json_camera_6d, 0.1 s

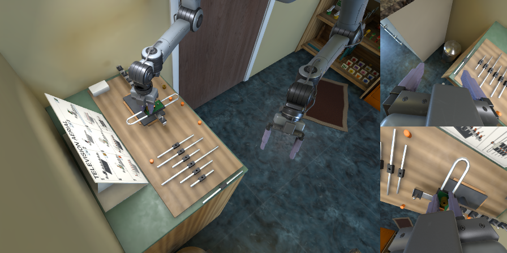R -180 -75 1020, -4 54 84, -96 -27 12, 25. L 311 84 862, -24 92 31, -94 -30 15, 94. Base. Camera 967, 4 -54 -84
{"right": {"position": [-0.180, -0.075, 1.020], "rotation": [-0.290, 0.801, -0.523, -0.956, -0.267, 0.120], "gripper": 0.025}, "left": {"position": [0.311, 0.084, 0.862], "rotation": [-0.236, 0.254, -0.938, -0.941, -0.302, 0.154], "gripper": 0.094}, "base": [0.000, 0.000, 0.000]}

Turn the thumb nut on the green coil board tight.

{"right": {"position": [-0.178, -0.075, 1.020], "rotation": [-0.137, 0.834, -0.534, -0.990, -0.134, 0.044], "gripper": 0.000}, "left": {"position": [0.311, 0.084, 0.862], "rotation": [-0.236, 0.254, -0.938, -0.941, -0.302, 0.154], "gripper": 0.094}, "base": [0.000, 0.000, 0.000]}
